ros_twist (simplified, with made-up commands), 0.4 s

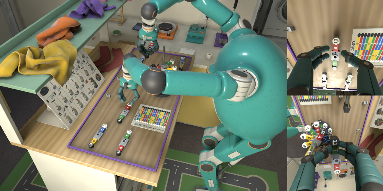R 492 6 268, 6 -18 -98, 100 1 6, 12, tips 0 -14 145, 12 15 146, -12 15 146. L 547 173 65, 6 8 -100, -100 8 -5, 29, tips 0 24 146, 12 -22 147, -12 -23 147. Base. Camera 185 1049 930, 23 -72 -66, -95 -30 0

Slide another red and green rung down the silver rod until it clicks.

right_twist: {linear: {x: -0.153, y: 0.052, z: 0.124}, angular: {x: -0.16, y: -0.01, z: -0.08}}
right_gripper: {position: 0.000}
right_thumb: {thumb_x: 0.000, thumb_y: 0.000, thumb_z: 0.000}
right_index: {index_x: 0.000, index_y: 0.000, index_z: 0.000}
right_middle: {middle_x: 0.000, middle_y: 0.000, middle_z: 0.000}
left_twist: {linear: {x: 0.000, y: 0.000, z: 0.000}, angular: {x: 0.00, y: 0.00, z: 0.00}}
left_gripper: {position: 0.029}
left_thumb: {thumb_x: 0.000, thumb_y: 0.000, thumb_z: 0.000}
left_index: {index_x: 0.000, index_y: 0.000, index_z: 0.000}
left_middle: {middle_x: 0.000, middle_y: 0.000, middle_z: 0.000}
cmd_vel: {linear: {x: 0.000, y: 0.000}, angular: {z: 0.000}}
